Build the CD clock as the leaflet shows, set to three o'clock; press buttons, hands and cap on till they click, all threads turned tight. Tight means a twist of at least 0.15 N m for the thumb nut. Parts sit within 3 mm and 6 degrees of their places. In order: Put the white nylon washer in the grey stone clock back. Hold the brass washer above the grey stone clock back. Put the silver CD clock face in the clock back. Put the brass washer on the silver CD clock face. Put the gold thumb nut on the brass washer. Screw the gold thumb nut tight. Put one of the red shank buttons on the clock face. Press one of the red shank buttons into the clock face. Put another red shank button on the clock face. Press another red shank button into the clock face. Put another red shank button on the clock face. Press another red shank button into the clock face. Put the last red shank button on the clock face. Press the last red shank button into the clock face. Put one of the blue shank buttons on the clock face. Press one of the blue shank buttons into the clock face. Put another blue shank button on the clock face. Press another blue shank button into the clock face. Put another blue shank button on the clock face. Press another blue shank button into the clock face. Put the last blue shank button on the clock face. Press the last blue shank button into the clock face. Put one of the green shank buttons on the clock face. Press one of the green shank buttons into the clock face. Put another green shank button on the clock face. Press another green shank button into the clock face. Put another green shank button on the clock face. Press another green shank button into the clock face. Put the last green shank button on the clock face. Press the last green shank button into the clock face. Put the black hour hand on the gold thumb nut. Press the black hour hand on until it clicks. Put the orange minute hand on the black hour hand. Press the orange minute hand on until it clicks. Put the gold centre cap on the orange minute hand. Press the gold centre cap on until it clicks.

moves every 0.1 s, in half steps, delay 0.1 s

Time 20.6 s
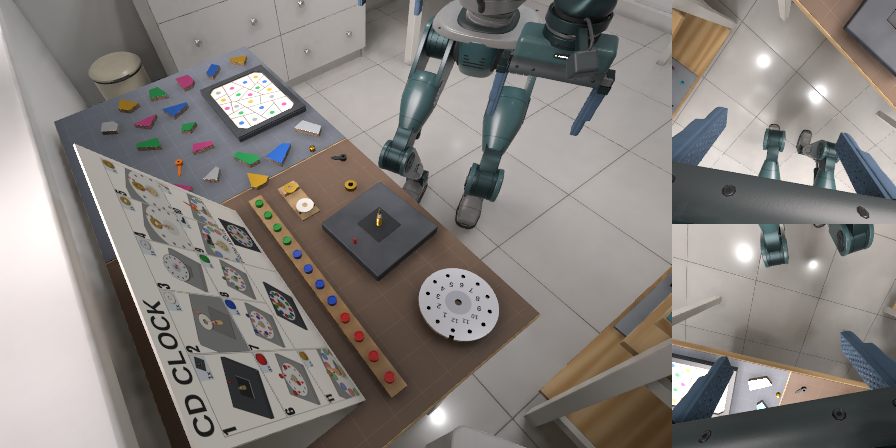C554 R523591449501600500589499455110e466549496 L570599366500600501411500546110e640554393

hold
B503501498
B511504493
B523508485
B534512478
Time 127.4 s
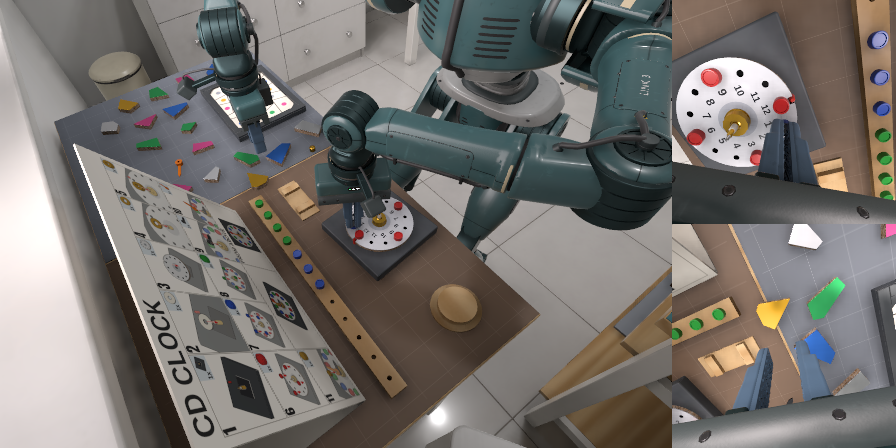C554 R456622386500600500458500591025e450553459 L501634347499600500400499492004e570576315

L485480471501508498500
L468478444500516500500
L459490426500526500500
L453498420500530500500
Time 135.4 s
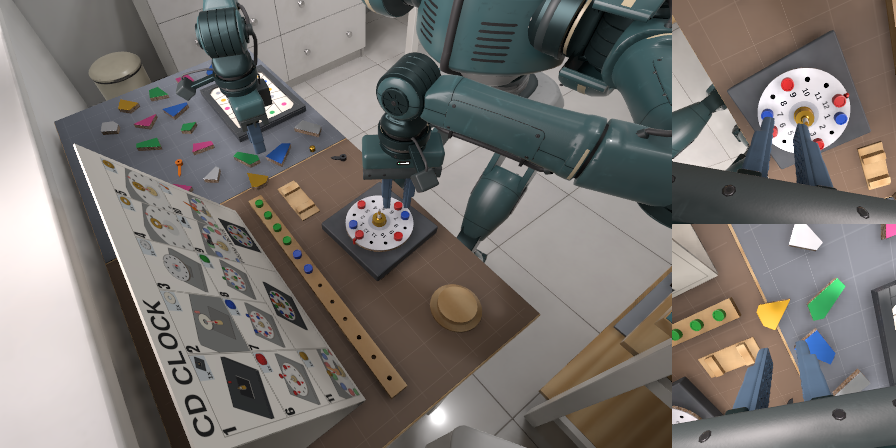C554 R456622386500600500458500591025e450553459 L515622346500600500401500511026e582570311

L399496448500562500500e434494525
L396500444500564500500
L399506446499560502500
L406514451499558502500
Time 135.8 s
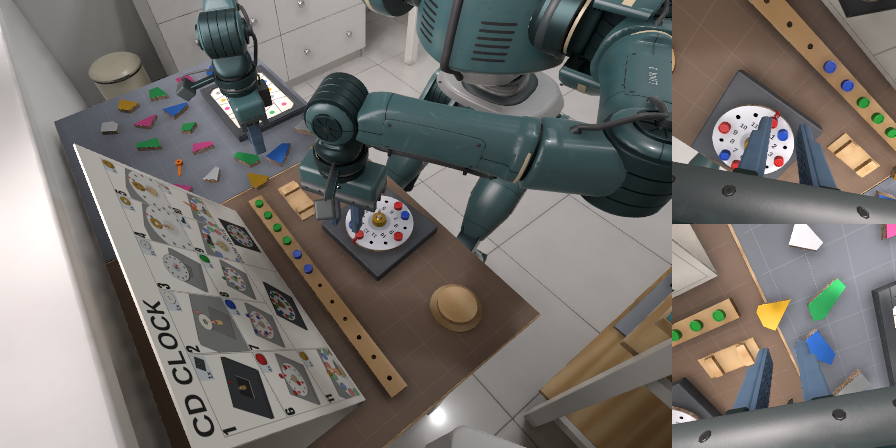C554 R456622386500600500458500591025e450553459 L493622335501600501415500553026e567570317

L428534461497552501500
L449554472497546501500
L472562483499536502500
L487554494499526502500
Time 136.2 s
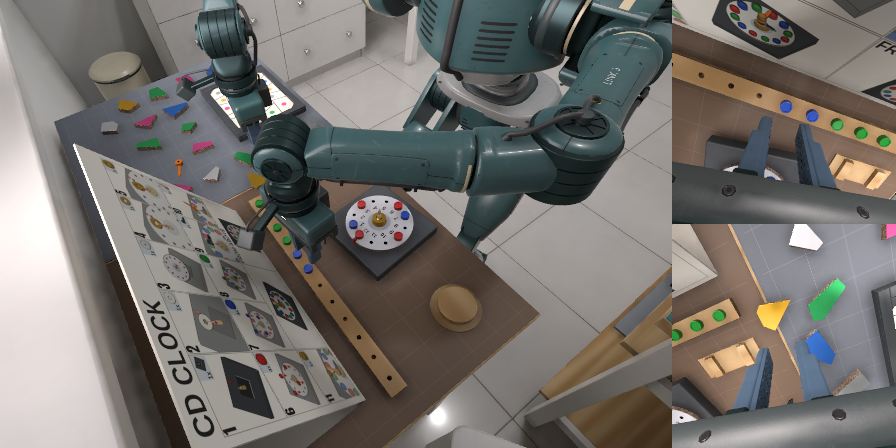C554 R456622386500600500458500591025e450553459 L482632329500600501438500578026e557576323

L496532498499514502500
hold
hold
L502500501498500499500
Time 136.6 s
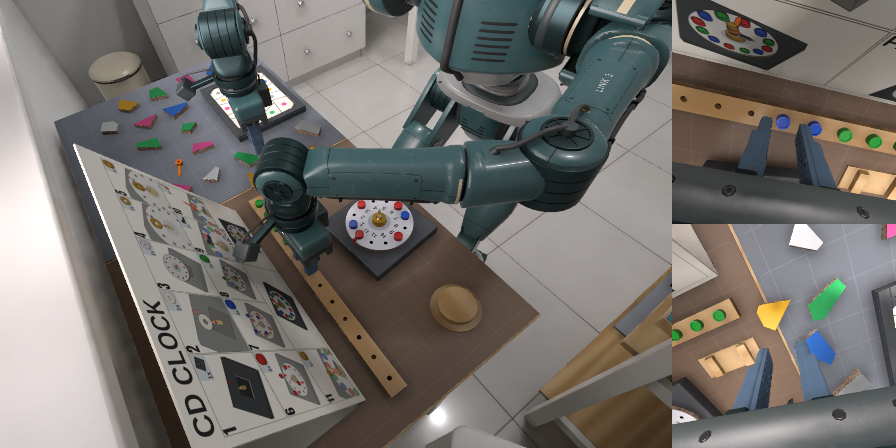C554 R456622386500600500458500591025e450553459 L481636329500600500443499582026e557578323

hold
L500510500
L500520500
L500524500
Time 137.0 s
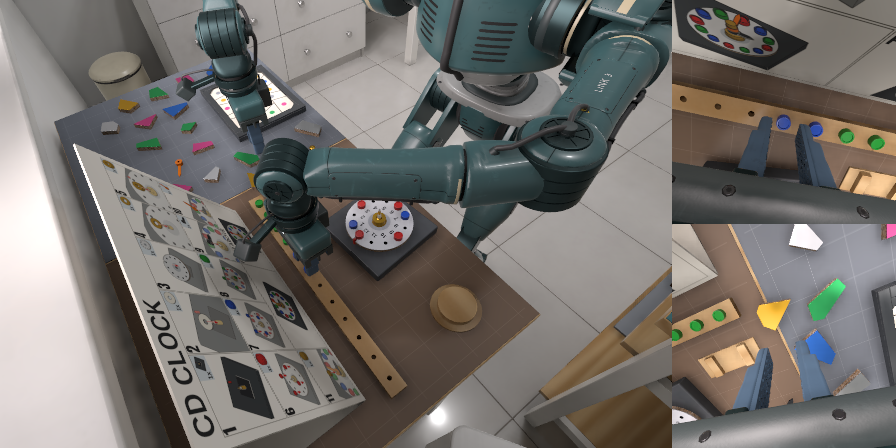C554 R456622386500600500458500591025e450553459 L481638329500600500443500582026e557578323

L501520498
L503512499
hold
L500500500
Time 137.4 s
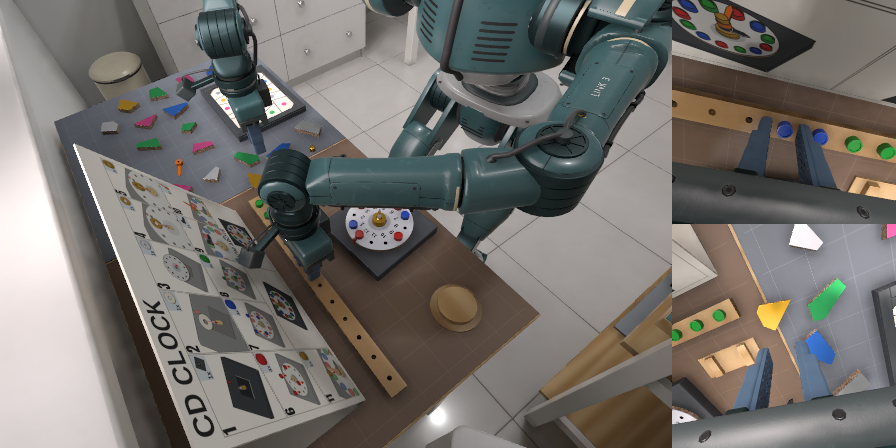C554 R456622386500600500458500591025e450553459 L482641329500600500443500582026e557580323

L500500500500500500475
hold
hold
hold
hold
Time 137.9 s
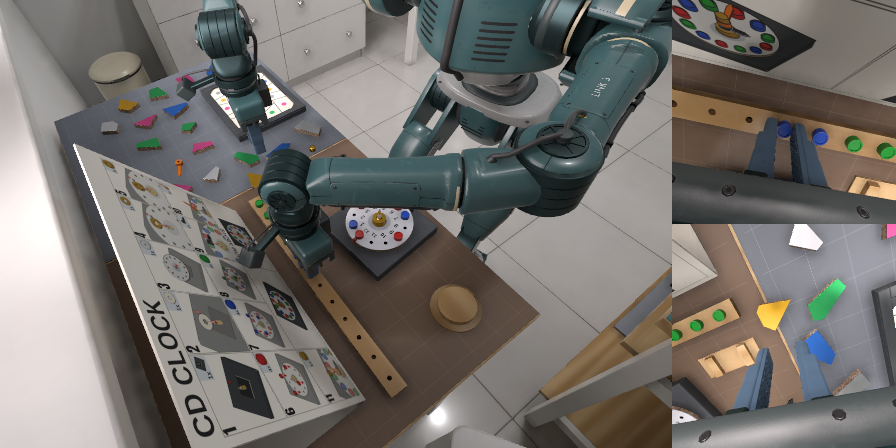C554 R456622386500600500458500591025e450553459 L482641329500600500443500582014e557580323

hold
L498482499
L501464503
L511446514
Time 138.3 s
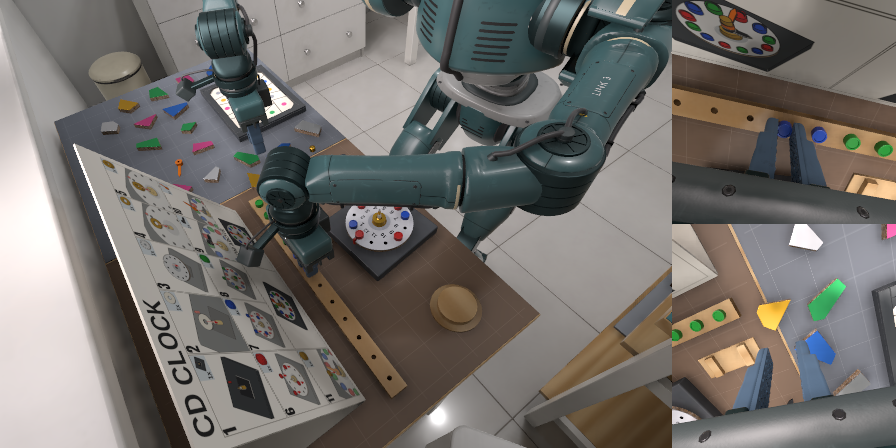C554 R456622386500600500458500591025e450553459 L482637329500600500443500582014e557578323

L526440529
L548458555
L567486576
L577500583
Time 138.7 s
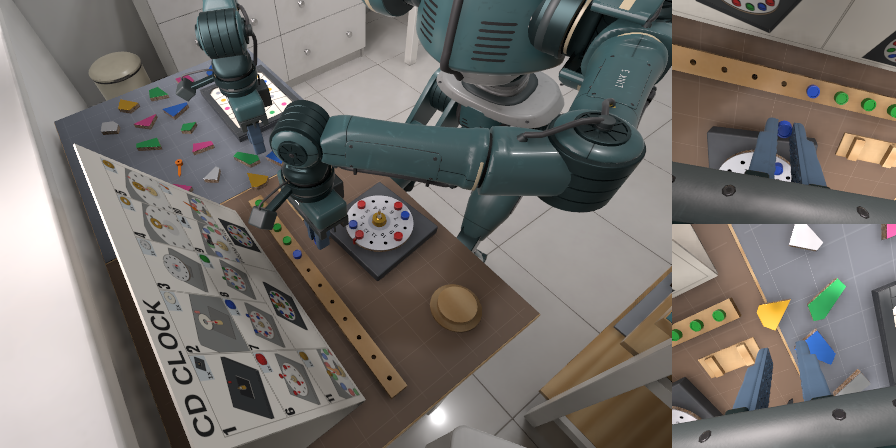C554 R456622386500600500458500591025e450553459 L491628339500600499443501582014e564574318

L577502583
L568502577
L560502567
L548506555
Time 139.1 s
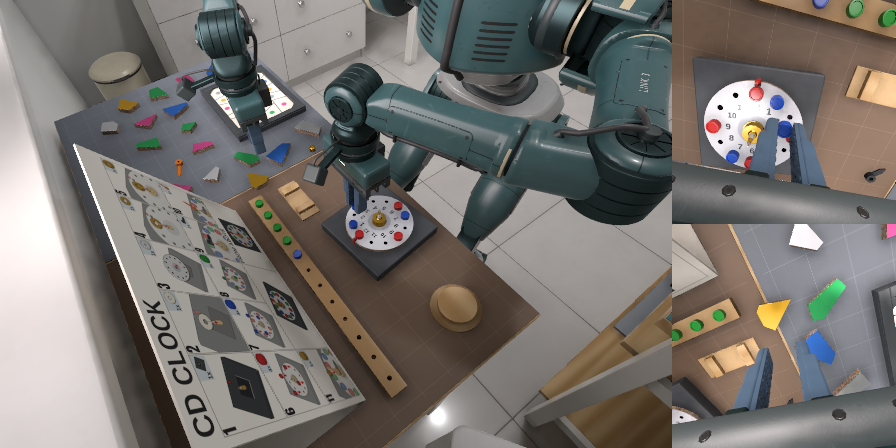C554 R456622386500600500458500591025e450553459 L506628355500600499443501582014e570573315

L538510541
L521508522
L506502507
hold
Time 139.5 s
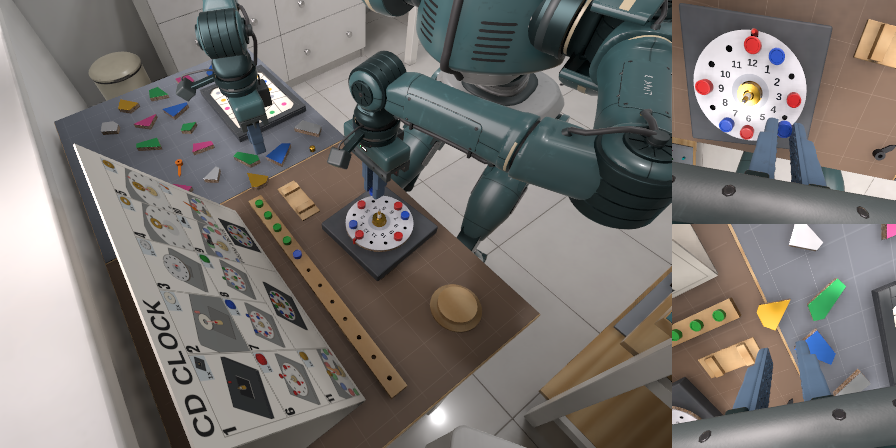C554 R456622386500600500458500591025e450553459 L511629361500600500443501582014e571574315

L500500500
L500502500
L500508500
L498516499502500501500
L498518499
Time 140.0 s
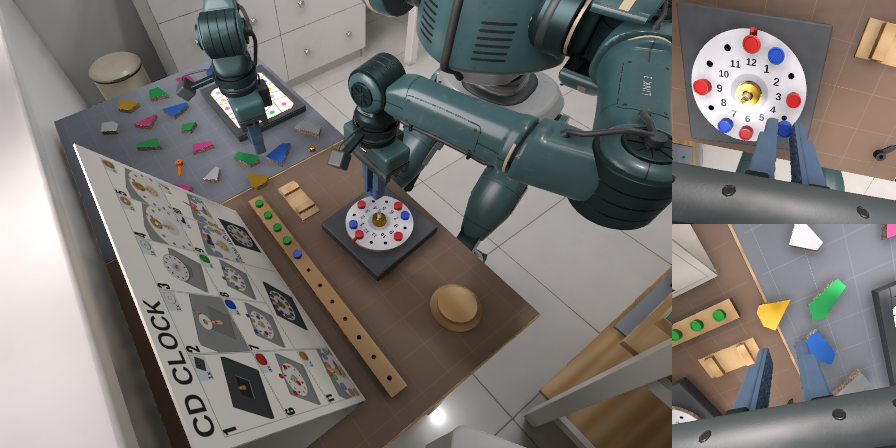C554 R456622386500600500458500591025e450553459 L511631361500600500443500582014e571575315

L500518500
L500518500
L500518500
hold
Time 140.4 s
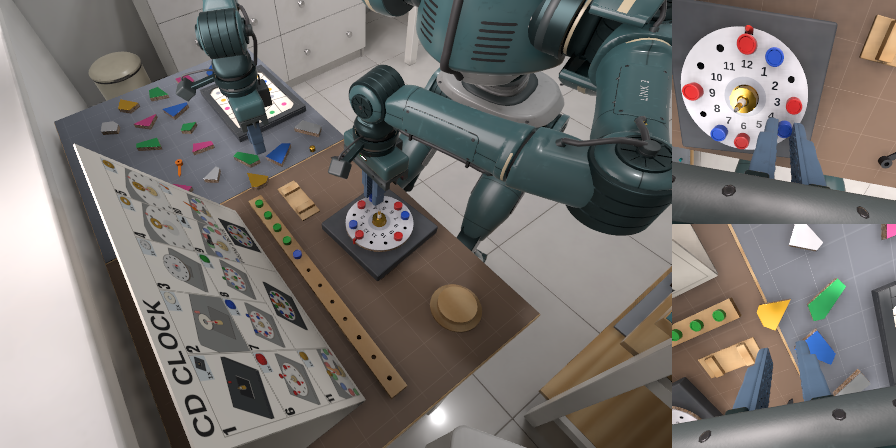C554 R456622386500600500458500591025e450553459 L511635361500600500443500582014e571577314

hold
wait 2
L500502500500500500510
L500502500500500500507
hold
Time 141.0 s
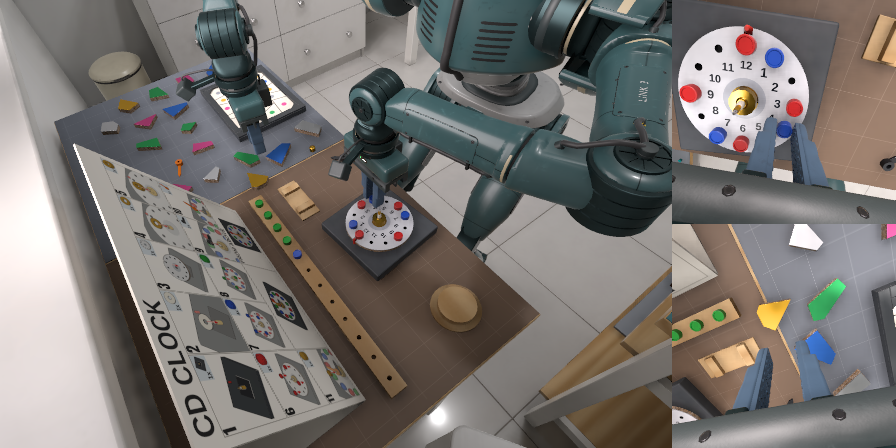C554 R456622386500600500458500591025e450553459 L511635361500600500443500582024e571577314

hold
L500496500
L500486500
L500484500
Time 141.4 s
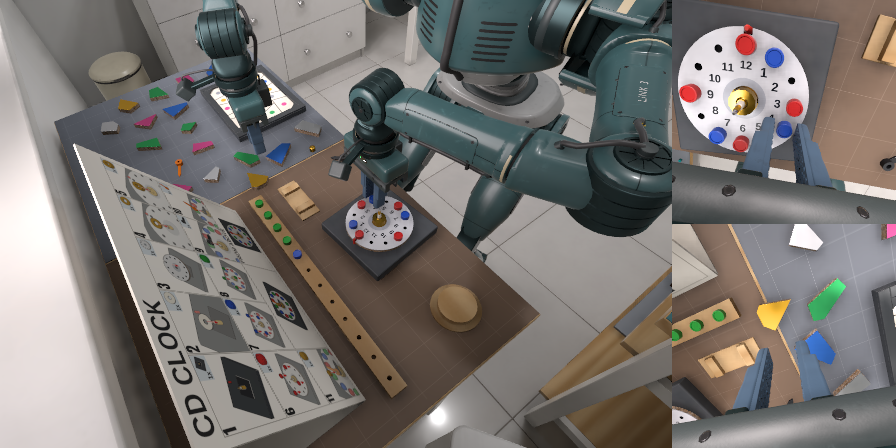C554 R456622386500600500458500591025e450553459 L511634361500600500443500582021e571577314

hold
hold
L500500500500500500486
hold
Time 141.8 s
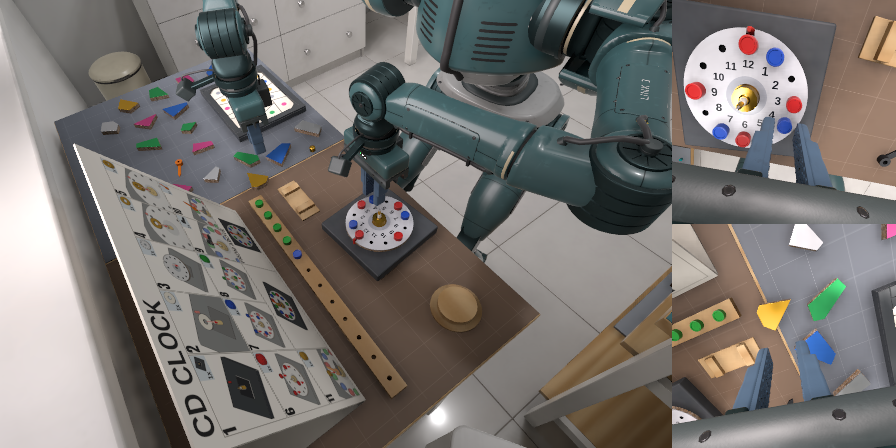C554 R456622386500600500458500591025e450553459 L511633361500600500443500582017e571576314

hold
hold
L500502500
L500512500e500498500
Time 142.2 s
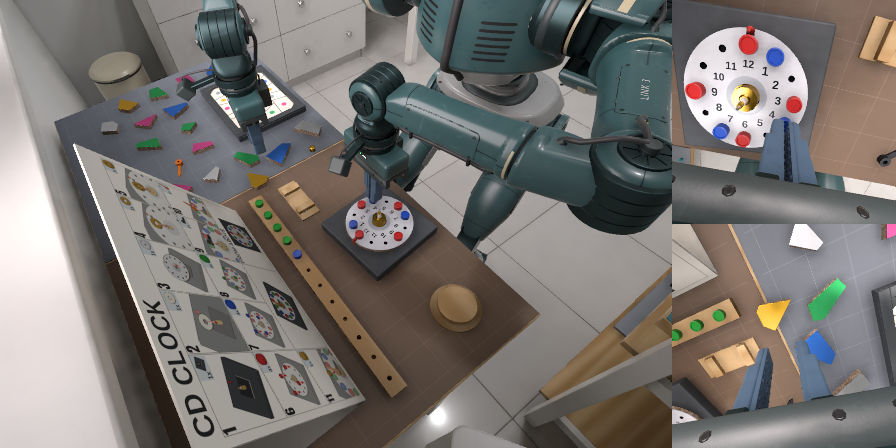C554 R456622386500600500458500591025e450553459 L511633361500600500443500582003e571576314

L500522500
L500528500
L500536500
L500538500
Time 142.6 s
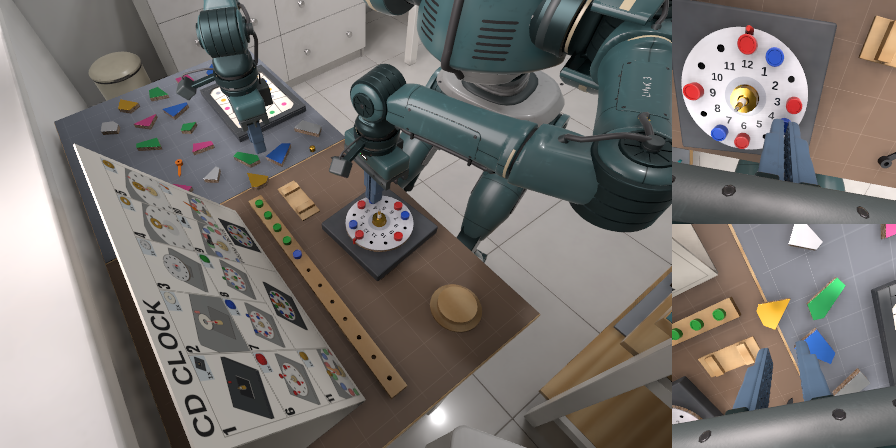C554 R456622386500600500458500591025e450553459 L511634361499600500443500582003e571576314

hold
hold
L500508500
L495482496501500498522
L471470481
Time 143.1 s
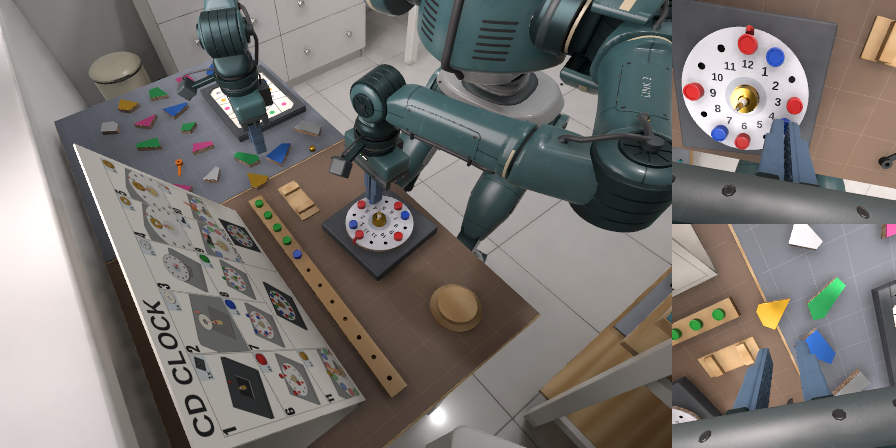C554 R456622386500600500458500591025e450553459 L511634361500600500443500582003e571575315

L447470463
L425484447
L414494437
L412498436
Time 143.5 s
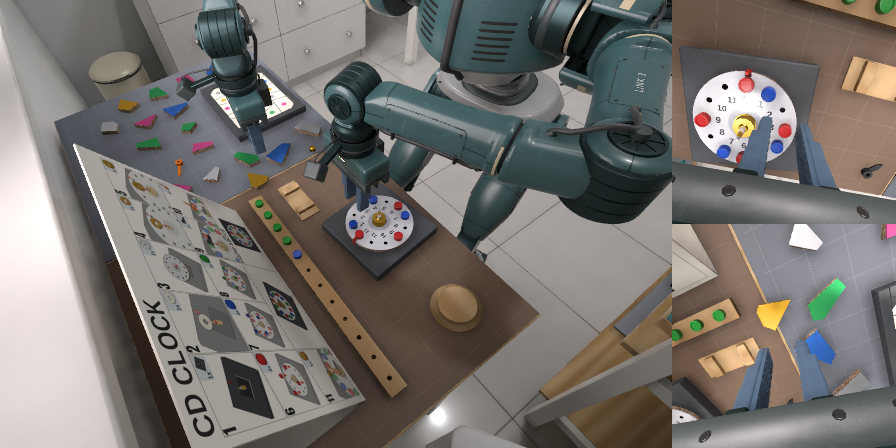C554 R456622386500600500458500591025e450553459 L501629354500600500443500582025e567574317

L415502440
L424508446
L434516452
L456528467
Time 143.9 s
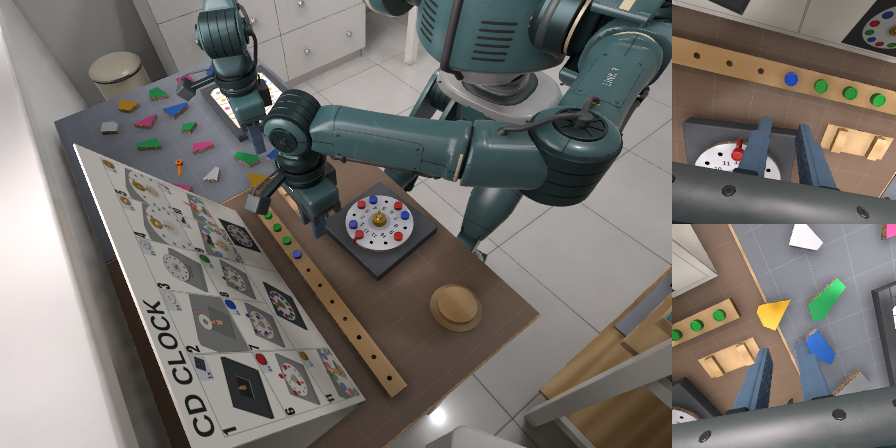C554 R456622386500600500458500591025e450553459 L481630340501600501443500582025e554575326

L474536480
L488528492
hold
hold
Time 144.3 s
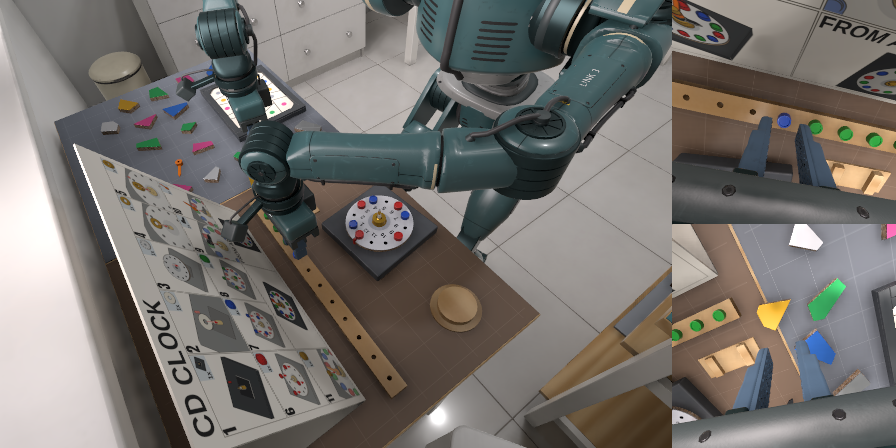C554 R456622386500600500458500591025e450553459 L476636336500600500443500582025e551578328

hold
L501510498
L501520498
L503526499
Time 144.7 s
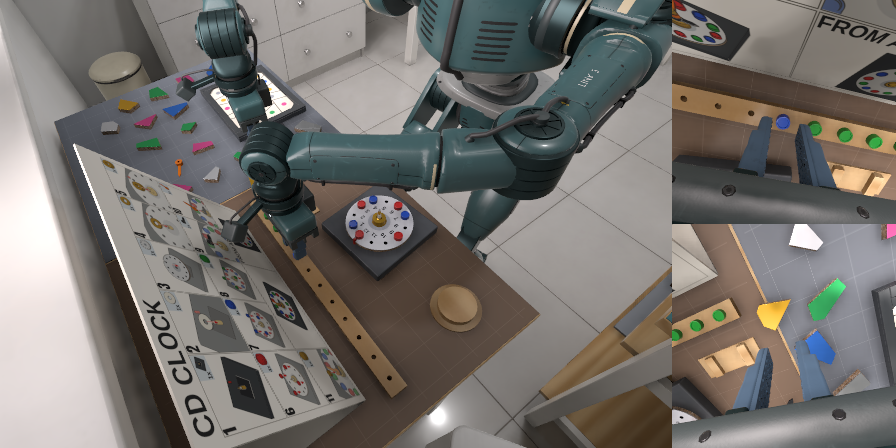C554 R456622386500600500458500591025e450553459 L476637336500600500443500582025e551579328

L502520501
L500512500
L500504500
hold
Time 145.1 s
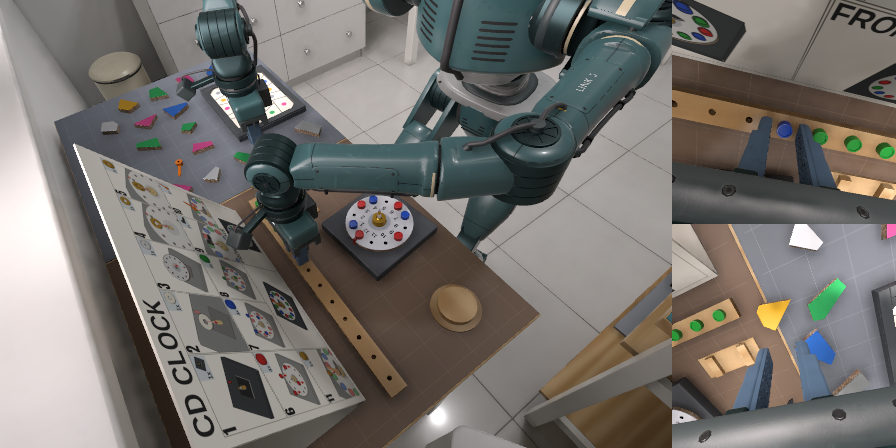C554 R456622386500600500458500591025e450553459 L476641336500600500443500582025e551580328

L500500500500500500475
hold
hold
hold
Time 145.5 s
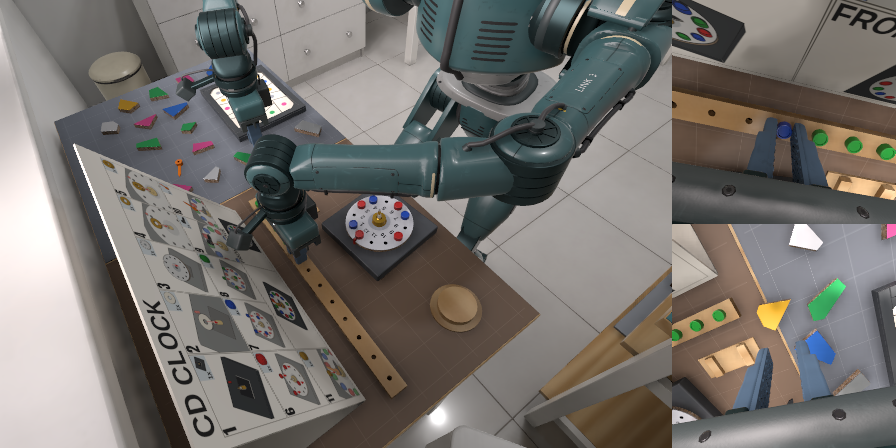C554 R456622386500600500458500591025e450553459 L476641336500600500443500582014e551580328

hold
hold
L500482500
L502462501
L514446502
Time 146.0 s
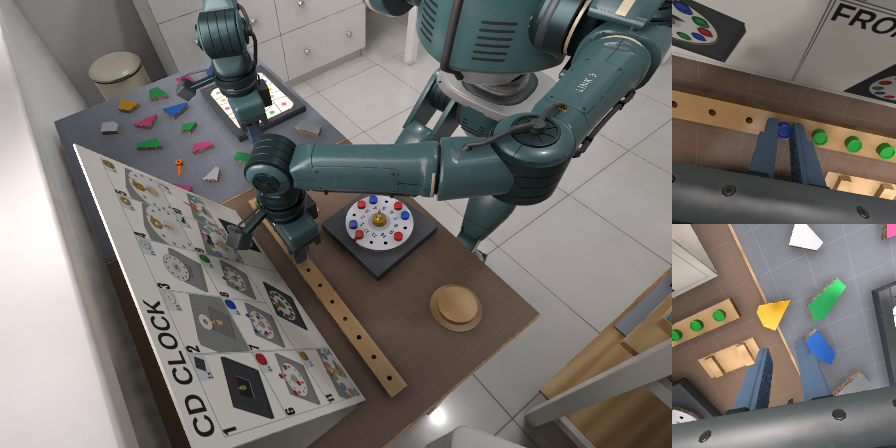C554 R456622386500600500458500591025e450553459 L476638336500600500443500582014e552578328

L532444501
L563460502
L590484505
L601498504
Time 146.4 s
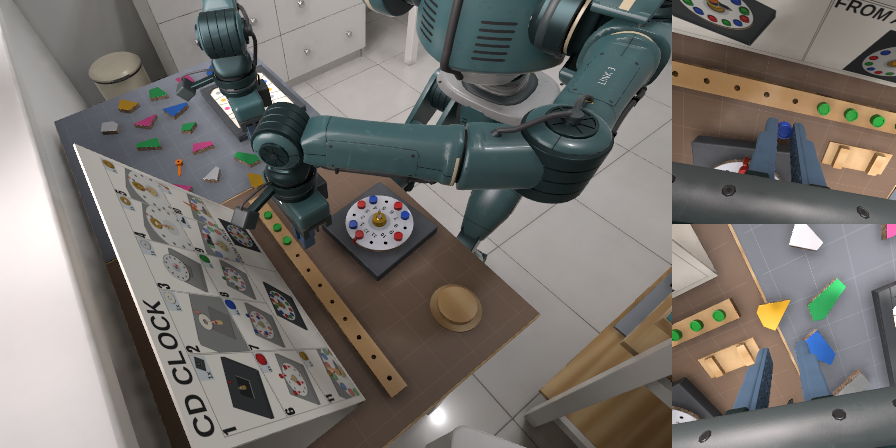C554 R456622386500600500458500591025e450553459 L486629337499600500443500582014e563574319

L599502505
L590502505
L579504505
L565506503
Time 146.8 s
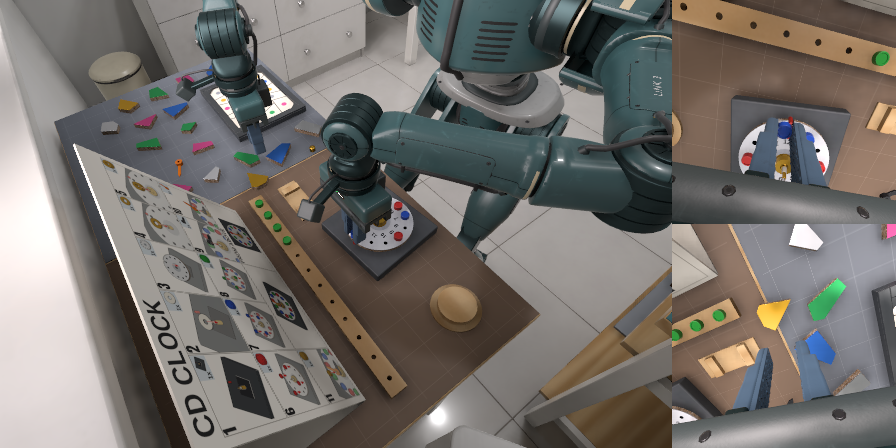C554 R456622386500600500458500591025e450553459 L506628337499600500443500582014e579574311

L549508503
L528506502
hold
hold
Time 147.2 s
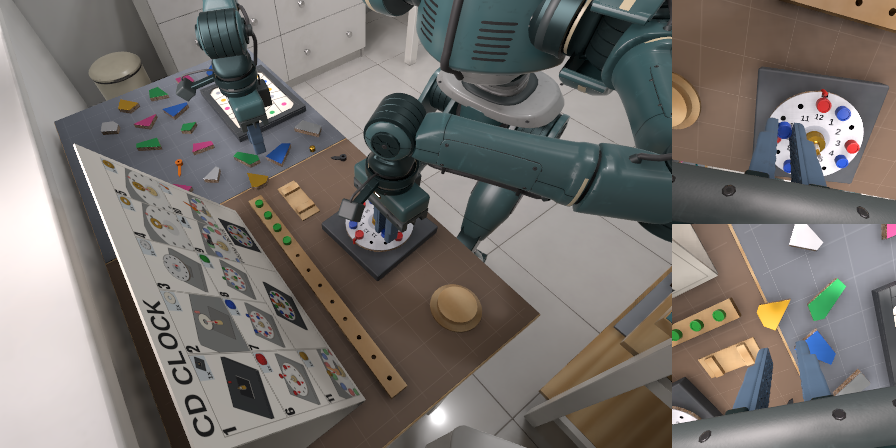C554 R456622386500600500458500591025e450553459 L515629338500600500443500582014e585575309

hold
L498508499
L498516499
L498520499
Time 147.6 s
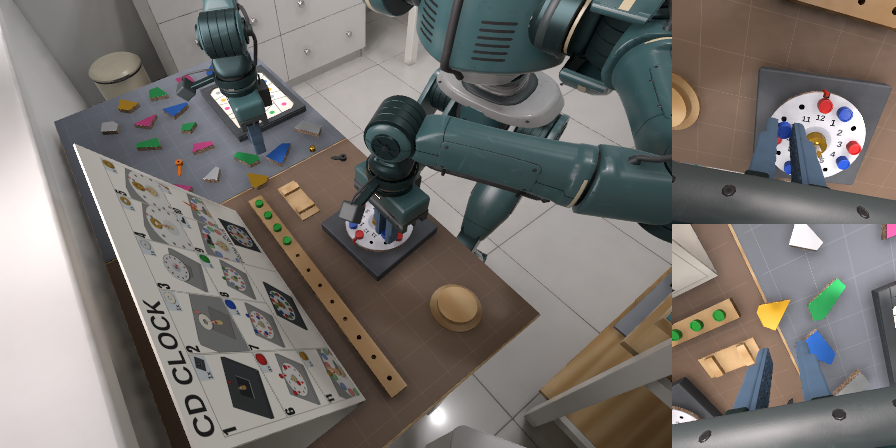C554 R456622386500600500458500591025e450553459 L515631338500600500443500582014e585576309

L500520500
L500518500
L501516498
L501510498
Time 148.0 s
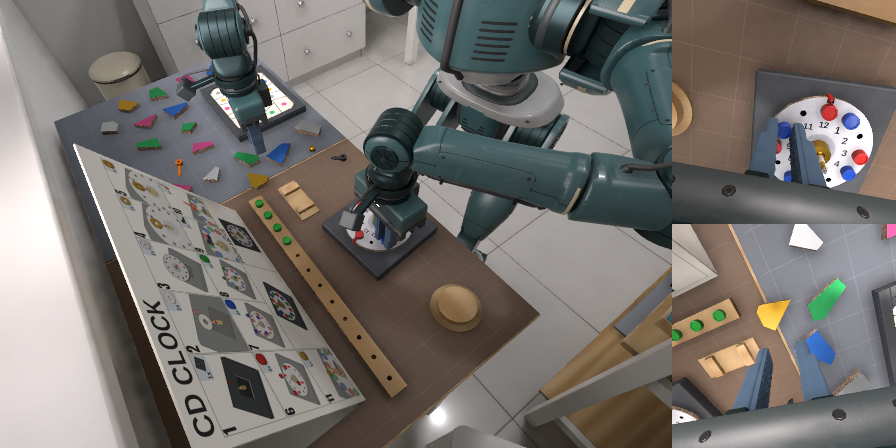C554 R456622386500600500458500591025e450553459 L515635337500600500443500582014e585577309

L500504500
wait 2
L500502500500500500510
L500502500500500500507
hold
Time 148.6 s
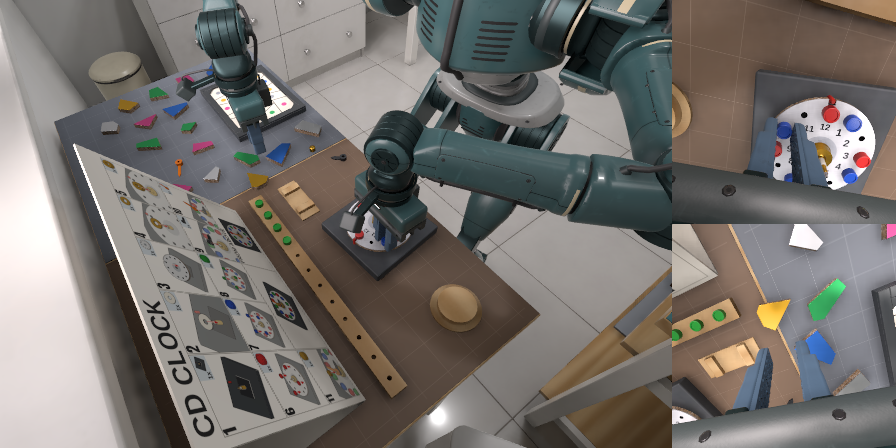C554 R456622386500600500458500591025e450553459 L515635337500600500443500582021e585578309

hold
L500496500
L500488500e498486499
L500484500
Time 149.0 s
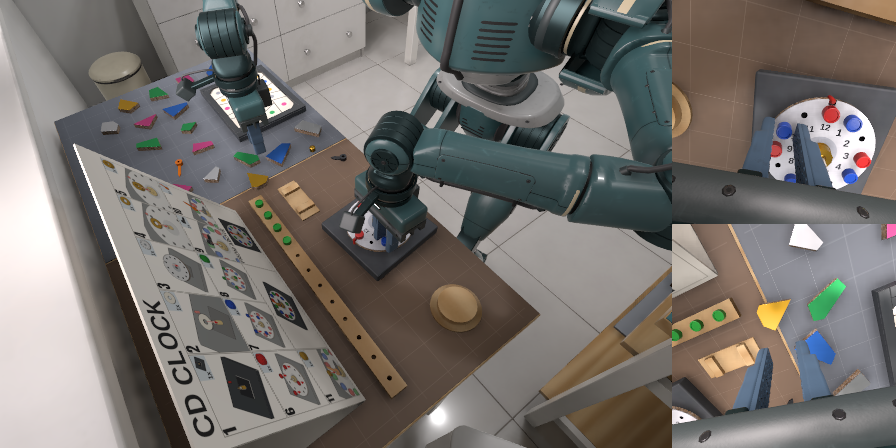C554 R456622386500600500458500591025e450553459 L515634337500600500443500582021e585577309

hold
hold
L500500500500500500486
hold
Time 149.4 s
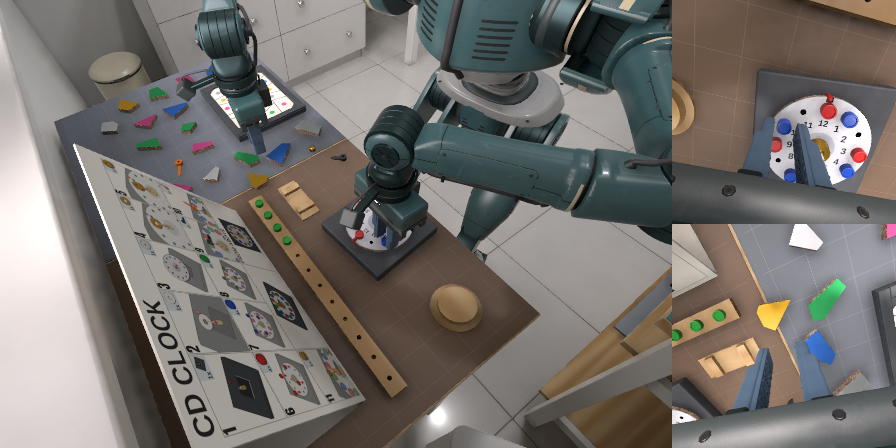C554 R456622386500600500458500591025e450553459 L515633337500600500443500582016e585576309

hold
hold
L500502500
L500512500
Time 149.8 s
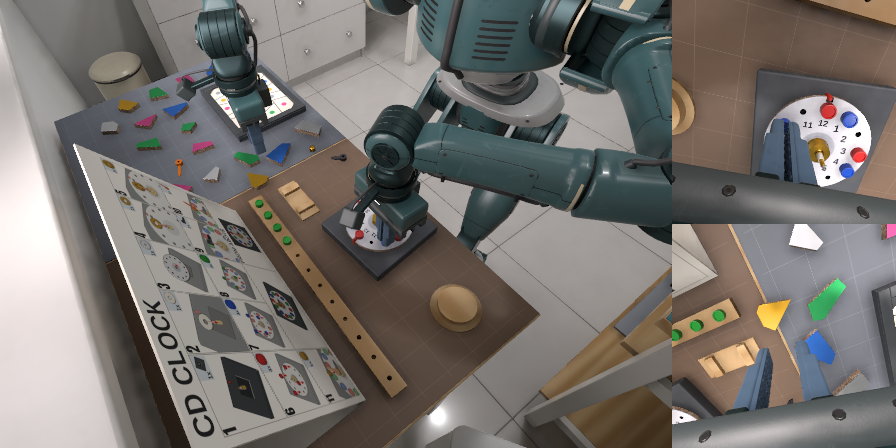C554 R456622386500600500458500591025e450553459 L515633337500600500443500582003e585576309

L500522500
L500528500
L500538500
hold
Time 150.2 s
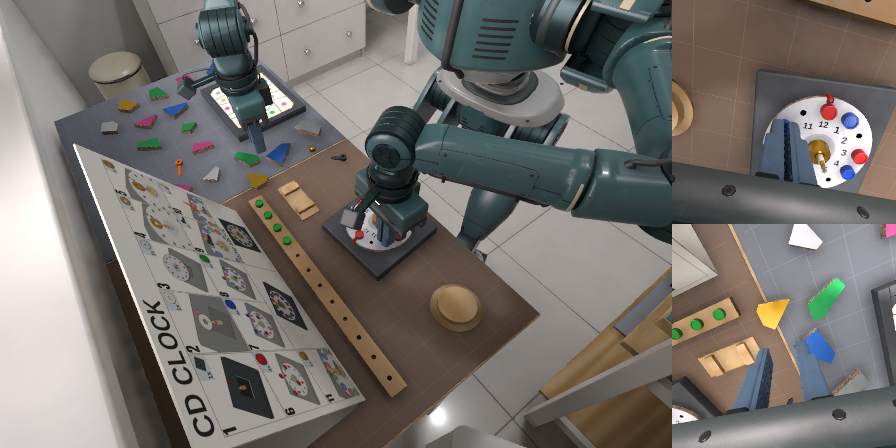C554 R456622386500600500458500591025e450553459 L515634338499600499443500582003e585576309

L500538500
hold
hold
R504498477500482500500 L500502500
R510496458500462500500 L502468496
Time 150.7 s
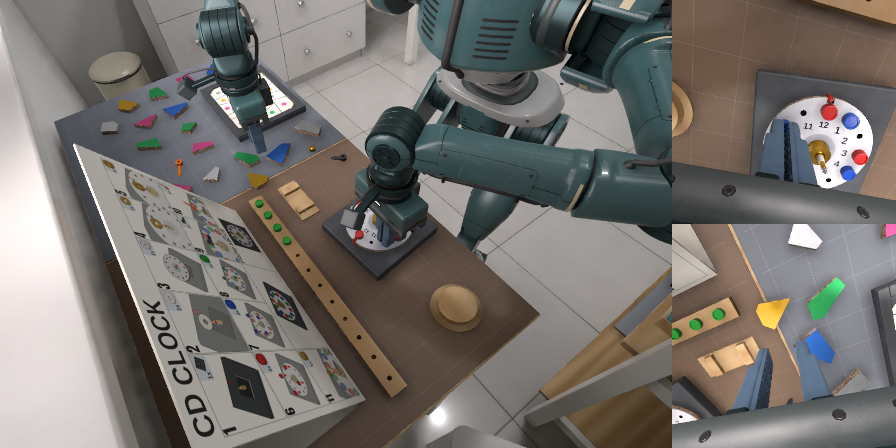C554 R457622385500600500454500589025e450553458 L515634338500600500443500582003e585576309

R514496454500442500500 L507440485
R516496459500428500500 L515432467
R514500460500422500500 L527458435
R513502457501422498500 L539486410
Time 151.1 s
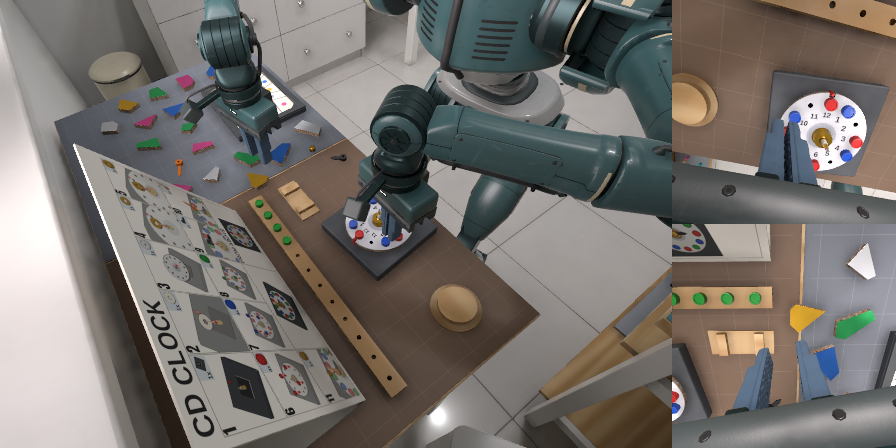C554 R460621375500600500417500556025e451555449 L518623330500600500443500582003e590571308

R514500458500422500500 L545498400
R514500460500422500500 L544500397
R513502462500422500500 L543500401
R512502459498422499500 L540502406
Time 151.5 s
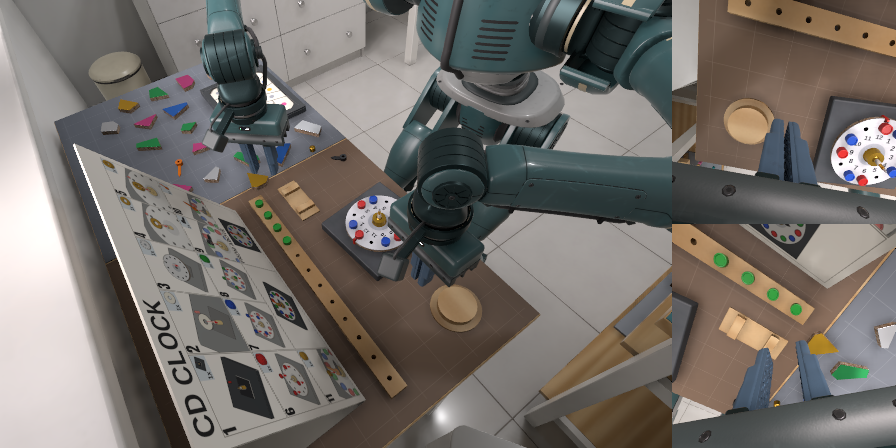C554 R462621367500600500400500502025e453557440 L527622308499600500443500582003e603573307

R514500460498422499500 L538500416
R514500460500422500500e515508461 L531500431
R514500460500422500500e518506460 L518500460e511494500
R514502460501422498500e518510460
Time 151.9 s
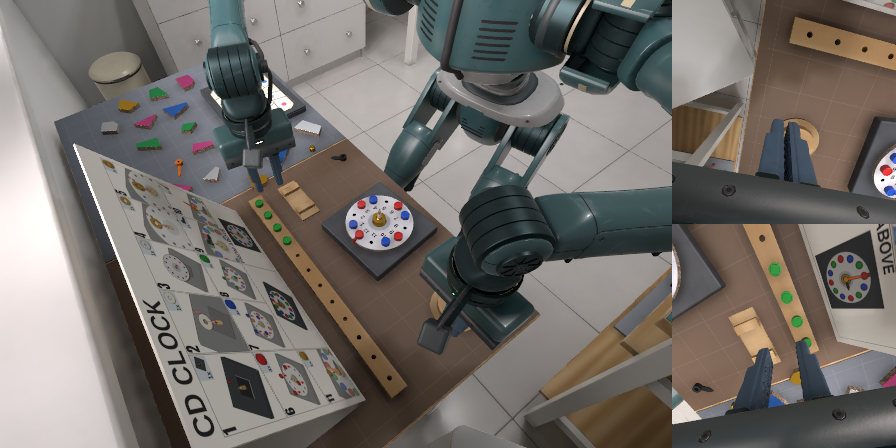C554 R465621358500600500416500446025e456559432 L533623294499600500443500582003e608573307

R514500460501422498500e518510464
R514500460500422500500
R514504460500420500500
R513510462498420499500
